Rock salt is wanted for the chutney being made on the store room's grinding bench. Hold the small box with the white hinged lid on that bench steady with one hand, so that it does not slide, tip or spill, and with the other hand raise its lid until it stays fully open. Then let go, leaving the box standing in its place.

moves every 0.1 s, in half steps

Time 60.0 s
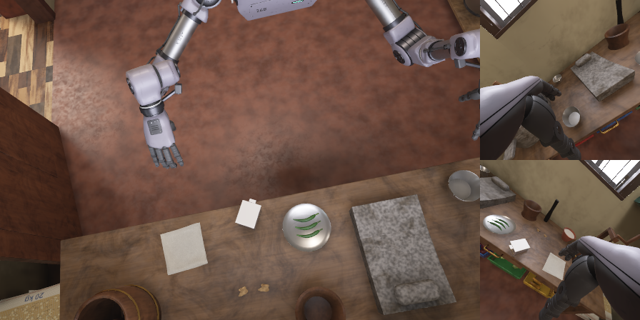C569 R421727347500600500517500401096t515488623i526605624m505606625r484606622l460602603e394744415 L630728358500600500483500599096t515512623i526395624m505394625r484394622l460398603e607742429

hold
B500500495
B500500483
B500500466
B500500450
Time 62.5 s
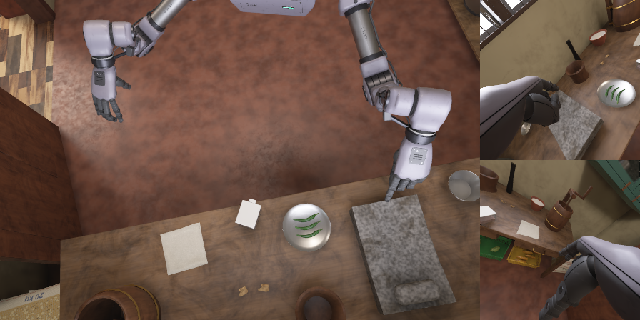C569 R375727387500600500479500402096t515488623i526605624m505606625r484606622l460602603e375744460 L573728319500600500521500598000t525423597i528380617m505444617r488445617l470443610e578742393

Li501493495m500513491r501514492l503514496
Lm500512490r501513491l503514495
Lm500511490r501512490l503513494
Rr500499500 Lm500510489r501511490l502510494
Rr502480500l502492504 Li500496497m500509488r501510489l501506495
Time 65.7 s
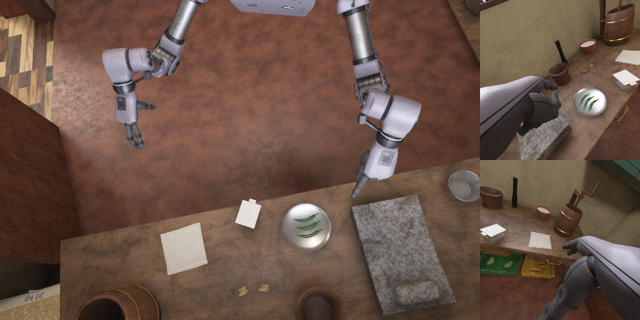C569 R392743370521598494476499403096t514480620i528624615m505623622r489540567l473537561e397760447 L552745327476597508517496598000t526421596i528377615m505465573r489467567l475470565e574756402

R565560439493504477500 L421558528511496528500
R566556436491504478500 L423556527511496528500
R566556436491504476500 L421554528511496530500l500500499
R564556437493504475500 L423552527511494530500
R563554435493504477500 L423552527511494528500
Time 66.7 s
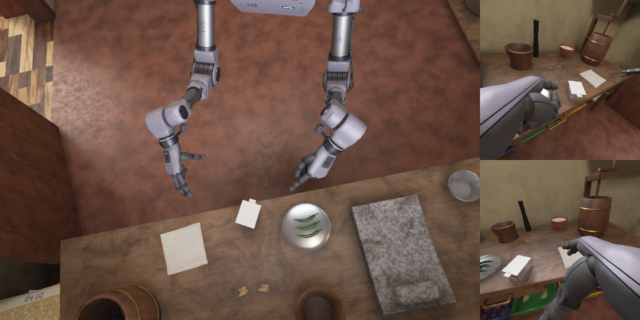C569 R429772335560577479469499405096t514480620i528624615m505623622r489540567l473537561e433770438 L508771341430568521514484598000t526421596i528377615m505465573r489467567l474469562e552778425

R562552427492504473500 L421546524513494534500
R560550428490506474500 L425544522512494532500
R557548431490506474500 L429540521512494532500
R546540442491506478500 L441534518510496526500
R530528456494504483500 L457524512508496521500
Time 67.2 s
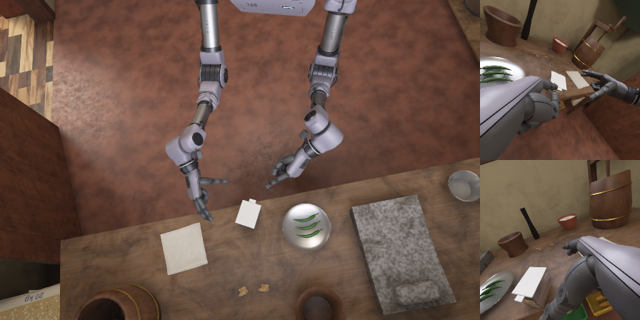C569 R445784317575560472465500406096t514480620i528624615m505623622r489540567l473537561e441766431 L489781347413543524515477596000t526421596i528376615m505465573r489467567l474469562e540782437

R516514475496504491500 L479512506
R503504492499502496500
L500500500
R498500501
R499502498
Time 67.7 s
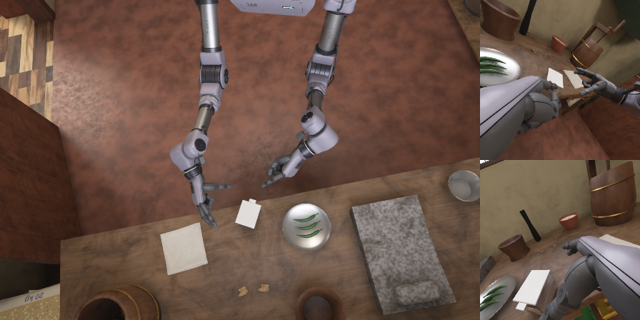C569 R447786314578556471464500407096t514480620i528624615m505623622r489540567l473537561e441765430 L486783348411539523515476596000t526421596i528376615m505465573r489467567l474469562e539782439

R507518497 L499508498
R517536494 L496518495
R527550492500498500500 L493528492
R532556490 L489532489500498500500
R539552485 L487538488
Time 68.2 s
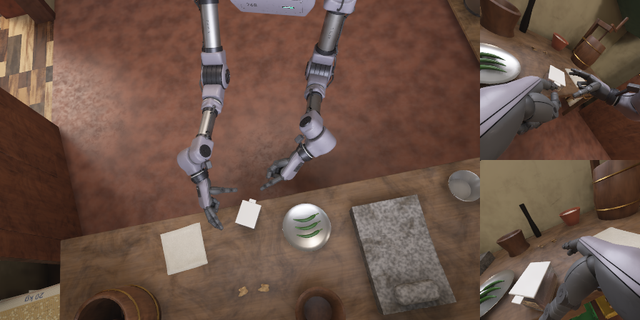C569 R452796313578556471465500406096t514480620i528624615m505623622r489540567l473537561e443763428 L484788346411539523514476596000t526421596i528376615m505465573r489467567l474469562e538782439

R546544485500498500500 L486538486500498500500
R544530485 L489532487
R538516488 L489524489
R528506489 L491516493
R519502493 L492510497
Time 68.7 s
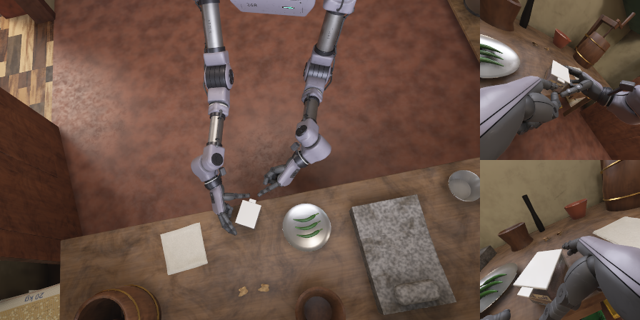C569 R462803309578556472466500406096t514480620i528624615m505623622r489540567l473537561e447759424 L481795343411539523514476596000t526421596i528376615m505465573r489467567l474469562e537781437

R509500496
hold
hold
Rt501510504i498486508m500482504l500501499 L494502496
Rt501513504i498477510m500478503 L489506494500498500500
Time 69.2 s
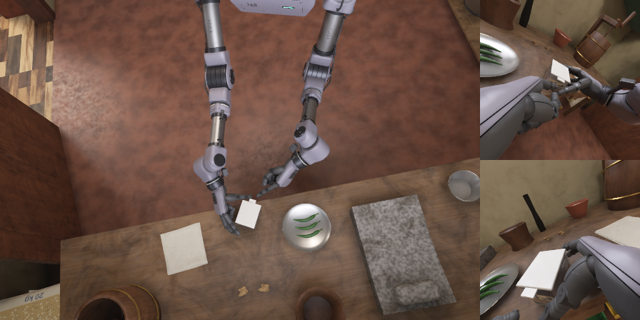C569 R464803309578556472466500406096t515485622i527616620m505613625r489540567l473537560e448758423 L480796342411539522514476596000t526421596i528376615m505465573r489467567l474469562e536781437

Rt501514504i498477508m500479502 L486506490
Rt500512501i498483503m500487500 L486506490
R500502500t500506501i500497501m500490500 L489504489
Rt500499500m500495500 L490504491
Rt500508501i499493501r500500499 L491502493
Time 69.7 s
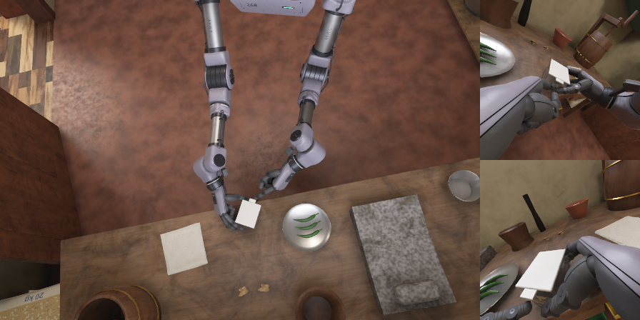C569 R464803309578556472466500406089t515494624i525600625m505595625r489540567l473537560e447758423 L477797340410539522513476596000t526421596i528376615m505465573r489467567l474469562e534780435

Rt501528501i499482501m500491500r500500497l500500498 L492502495
Rt502545497i498476501m500482499 L494500496
R500500500t502547494i498477500m500478497r500500497l500500497 L495500498
Rm500478497r500500497
Ri498477500r500500497l500500498
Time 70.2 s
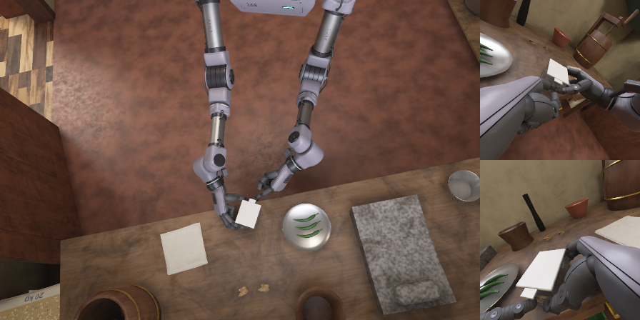C569 R464803309578556472466500406079t515500624i525594625m505594625r489540562l473538556e448758423 L476797339410539522513476596000t526421596i528376615m505465573r489467567l474469562e532779434

Rr500500497l500500498
hold
Rr500501497l500500498 L500500500
R500502500499500503500 L499498496
R500504500500500504500r500501498l500501498 L499496492
R500506500502500506500 L500492494
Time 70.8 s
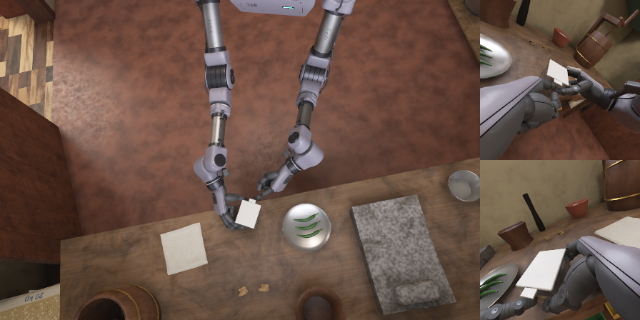C569 R464803309577557472466500406079t515500624i525594625m505594625r488541557l473538553e448758423 L475797338410539522513476596000t526421596i528376615m505465573r489467567l474469562e532778433

R500506500502500506500r500501499l500501498 L501488497
R501508502502500506500 L502484499
R501510502503500507500 L502482499i501494495
R501512502r500501499l500501499 L501480497
R501512504502500506500 L500480496
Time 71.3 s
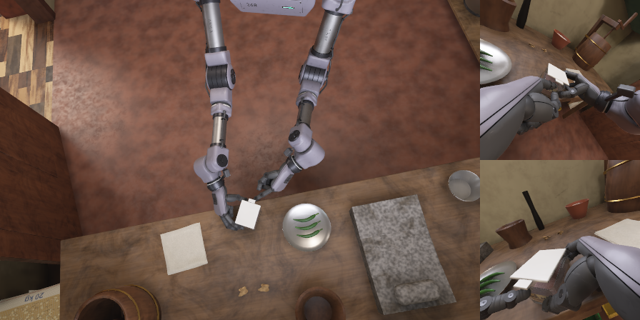C569 R463803308575560473466500406079t516500624i525594625m505594625r488542556l472539551e449757423 L476793338410539522513476596000t526421596i528374614m505465573r489467567l474469562e532778433

R501512504 L502486499i501495496
L503488501i500498498
Li500499499
L501498502
Li500498499
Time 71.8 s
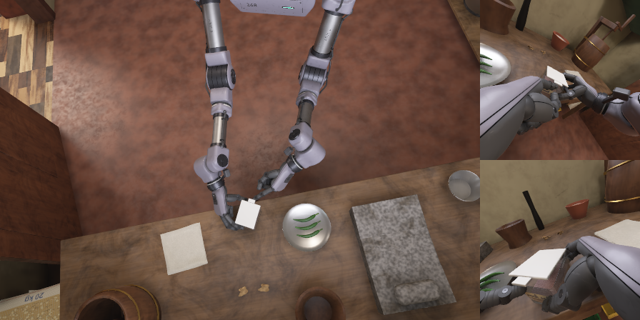C569 R463803308575561473466499406079t516500624i525594625m505594625r488543556l472540551e449758423 L476791338410539522513476596000t526421596i528376615m505465573r489467567l474469562e532778432

hold
Rt500545495i499477501l500501500 Li500498499
hold
L499490496
R501510504500500500500 L496470489
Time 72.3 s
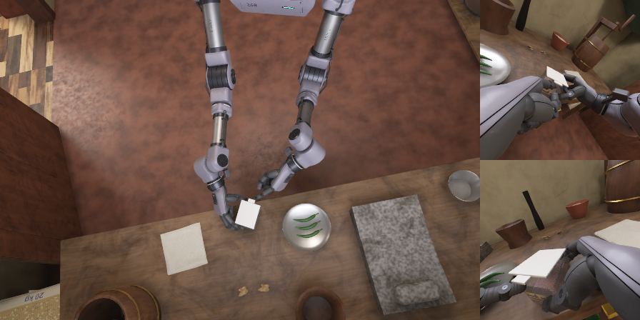C569 R463803308575560473466499406079t516500624i525594625m505594625r488543556l472540551e449758423 L476789337410539522513476596000t526421596i528375614m505465573r489467567l474469562e532778432

L492454479
R501508504501500497500 L490450474
R501506504 L489454466
R501506504500500500500 L485458456
L483466451
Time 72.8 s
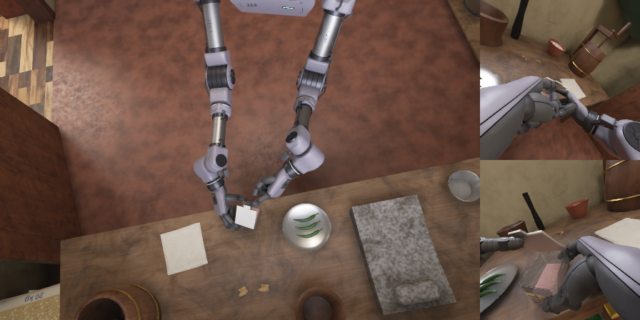C569 R464803308576558472466500406079t515500624i525595625m505594625r488543556l472540551e448758423 L473777328410539522513476596000t526421596i528375614m505465573r489467567l474469562e529772423

L482472447
L483482449
L483490451
L485498454
L488502462
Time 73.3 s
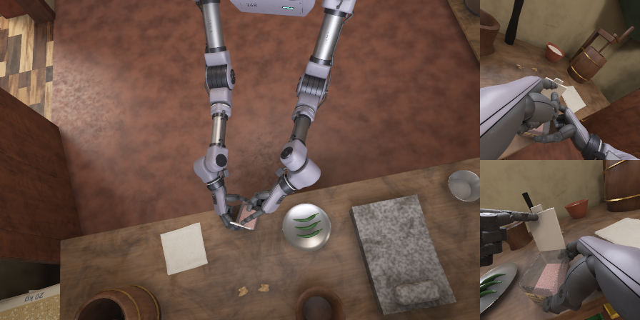C569 R464803308576558472466500406079t515500624i525594625m505594625r488543556l472540551e448758423 L468774314410539522513476596000t526421596i528375614m505465573r489467567l474469562e528762409

R501506504500498500500 L489506472
L493506481
L495504487
L496506491
L498504494
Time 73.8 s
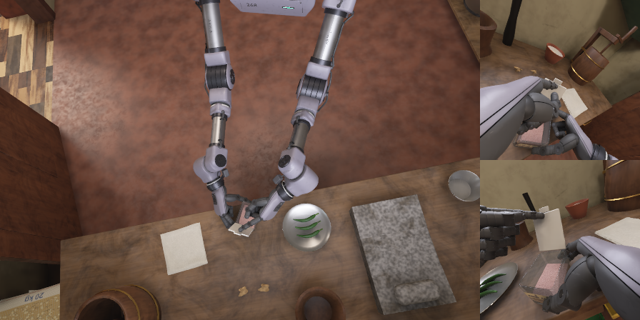C569 R464803308577558472466500406079t515500624i525595625m505594625r488543556l472540551e448758423 L467775310410539522513476596000t526421596i528376615m505465573r489467567l474469562e528757404

Li500497498
Li501494495
hold
hold
Rt500523500i500488501m500488500 L505498513
Rt501500500i500500501m500499500 L512492525
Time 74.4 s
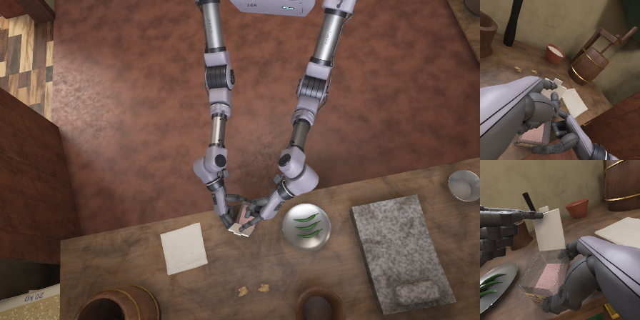C569 R464803308577558473466500406080t515500624i525595625m505595625r488543556l472540551e448758423 L467774311410539521513476596000t526421596i528374614m505465573r489467567l474469562e527758405

R500504504500500500500t500499500i500501500m500501500 L517490532i501494495
R501502502499500498500 L520488531i500497498
Rt499501500i500499500m500501500 L527486531i500499499
R499500498499500498500t499501500i500501500m500501500 L536484531i500501500
R499500498499500498500t499496500i500504500m500505500 L542486531i500501501
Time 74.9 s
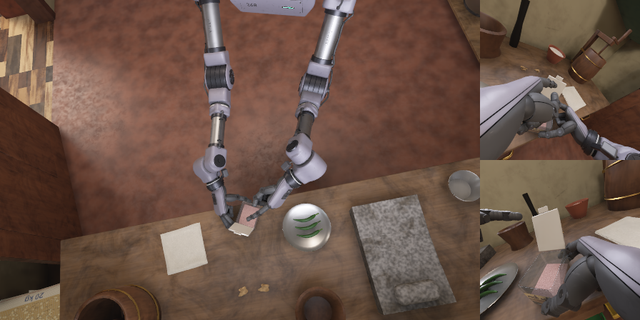C569 R463803308578557472466500406086t516497624i525598625m505597625r488543556l472540551e447757423 L474771319410539521512476596000t526421596i528374613m505465573r489467567l474469562e530765412

R497498499499500498500t499493500i501508500m500508500r500498505l500498504 L543486529
R492498501t500490498m500509500r500499505l500499504 L544484526
R486498503t500492497i500504499r500499505l500499504 L548482525
R474498510t500496498i500502499r500499505l500499504 L551484521
R459494516t500500501i500501500r500499505l500499504 L552486519
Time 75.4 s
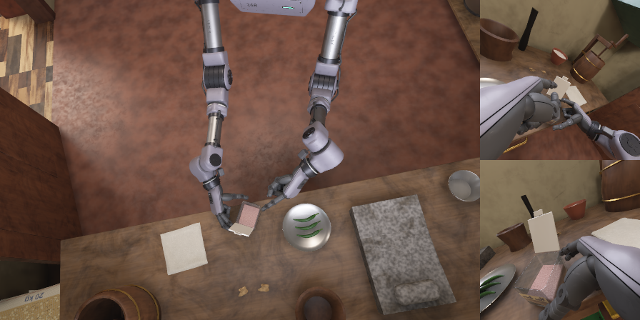C569 R459803309578556472466500406096t515485621i526606624m505606625r489540563l473538557e446759424 L487766326410539521512476596000t526421596i528373613m505465573r489467567l474469562e539771417

R446484521l500499503 L548488518
R436468522i500499501l500499502 L544490515
R438448522 L541492512
R447432518t500501500 L538492509
R460422513 L531494508
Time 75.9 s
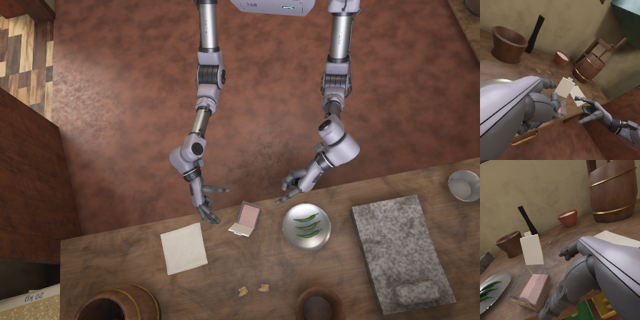C569 R444790315578556472466500406096t515487623i526604625m505607625r489540566l473537559e439764429 L498764330410539521513476596000t526421596i528373613m505465573r489467567l474469562e550774418

R469422510 L526496507
R481438505 L517496504
R491456504 L511498502
R496478501
hold
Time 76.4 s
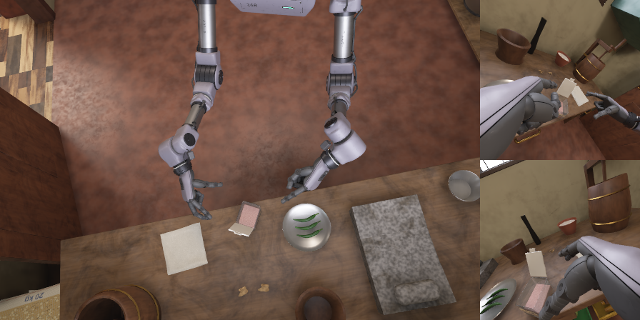C569 R440778316578556472466500406096t515488623i526604625m505607625r489540566l473537559e436764430 L502763330410539522513476596000t526421596i528373613m505465573r489467567l474469562e555774419

L500500500
hold
hold
hold
hold
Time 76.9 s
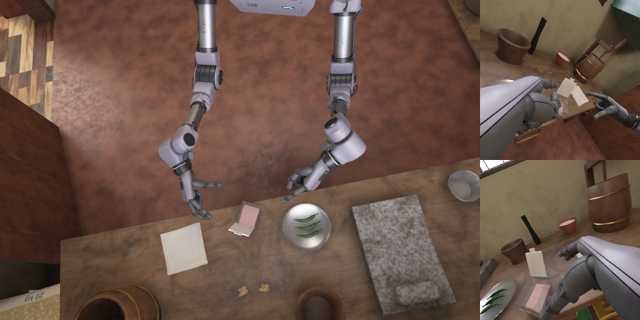C569 R440778316578556472466500406096t515488623i526604625m505607625r489540566l473537559e436764429 L502763330410539522513476596000t526421596i528373613m505465573r489467567l474469562e555774419

hold
hold
hold
hold
hold
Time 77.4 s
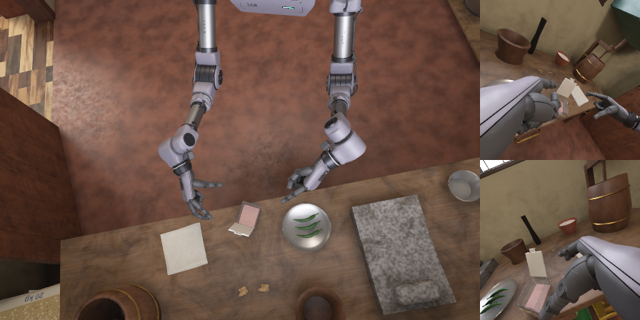C569 R440778316578556472466500406096t515488623i526604625m505607625r489540566l473537559e436764430 L502763330410539522513476596000t526421596i528373613m505465573r489467567l474469562e555774419

done
